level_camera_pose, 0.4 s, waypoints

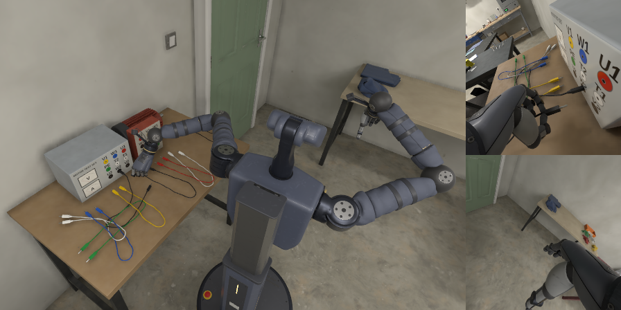R 590 712 964, 0 100 0, 49 0 87, 96, tips 15 -12 123, 21 106 124, 4 106 125, -13 107 122, -28 104 102. L -383 1047 962, -15 98 15, 41 -7 91, 0, tips 18 -37 106, 20 -53 108, 6 -43 64, -10 -41 57, -21 -41 52. Base. Camera 1107, 4 68 73, 100 -7 0
R648678491500600500549500587096t500500500i500500500m500500500r500500500l500500500 L404762490485598515541493591000t500500500i500500500m500500500r500500500l500500500 B500500500

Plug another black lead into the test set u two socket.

R647678491500600500549500587096 L391765477493596527550480584000t501491495i501509494m500498499r500498498l500499499
